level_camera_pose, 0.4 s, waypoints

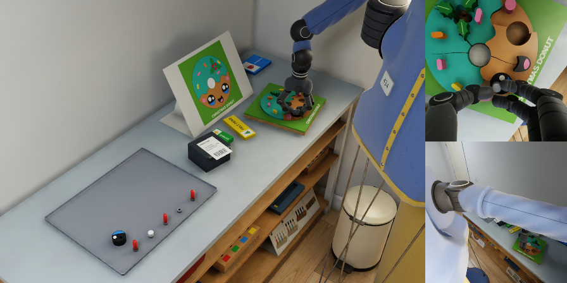R 350 1230 1728, 0 100 3, 98 1 -18, 3, tips 0 -16 159, 15 16 161, -15 3 157. Camera 1276, 1 63 78, 100 -1 0
R588807682500600503598501482003t500500500i500500500m500500500

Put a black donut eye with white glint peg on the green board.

R588808682500600503598501482010t500496500i500504500m500504500
